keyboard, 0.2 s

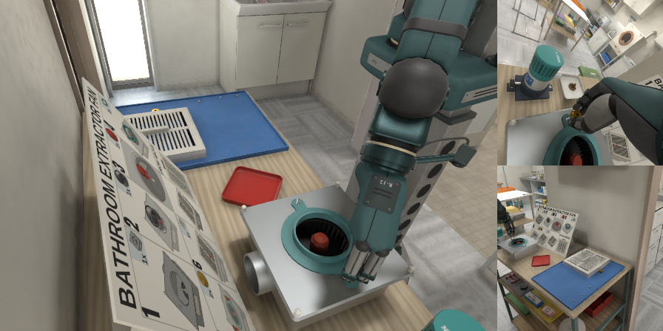R 171 372 247, 0 100 0, -44 0 -90, 14, tips 15 31 124, 21 60 125, 4 59 125. Base. Camera 496, 3 64 77, 100 -5 0

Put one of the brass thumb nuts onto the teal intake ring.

> d1 f8 x14
